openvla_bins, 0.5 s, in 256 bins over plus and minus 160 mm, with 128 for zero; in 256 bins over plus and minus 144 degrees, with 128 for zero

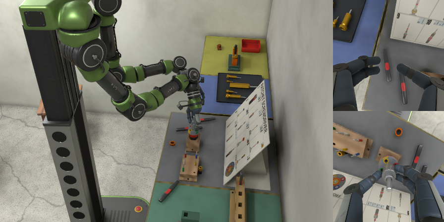R 134 57 1886, 1 78 62, -33 -58 74, 26, tips 0 -23 145, 12 21 146, -12 21 147. L 190 -48 2050, 59 65 48, -4 62 -78, 32, tips 0 25 130, 12 -24 131, -12 -24 131. Base. Camera 2223, -2 -78 -62

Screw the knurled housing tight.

128 127 129 127 84 94 68 128 127 128 128 129 128 128 129 128 128 128 128 128 128 128 65 128 128 128 128 128 128 128 128 128 128 128 128
